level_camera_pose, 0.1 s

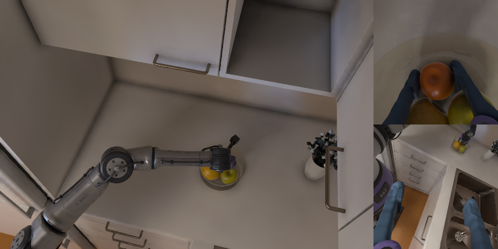R -198 777 -171, 16 59 79, 99 -12 -11, 100. L 142 1102 586, 17 87 46, 94 1 -35, 49. Camera 1136, 0 83 56, 100 0 0
R450694207516559579599488489100 L536776396517587546594501465049

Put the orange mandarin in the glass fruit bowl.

L536776396517587546594501465045
